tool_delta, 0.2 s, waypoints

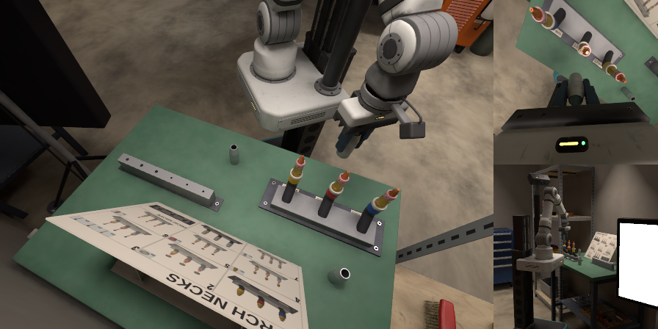R 229 396 307, 0 100 1, -96 0 -28, 29. Base. Camera 609, 1 84 54, 100 -1 0

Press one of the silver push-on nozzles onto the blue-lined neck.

R543481470500500496471 B500500500
